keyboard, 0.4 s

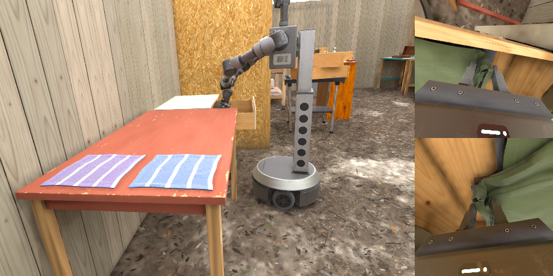R 98 523 2219, -29 93 -23, 95 27 -14, 34. L 81 523 2084, -27 96 -1, -95 -26 13, 34. Base. Camera 1207, -2 32 95, 100 6 0

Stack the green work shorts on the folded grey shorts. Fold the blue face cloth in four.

R> a12 r1 w2 j3 x5 L> a12 r1 w2 i1 j3 x4
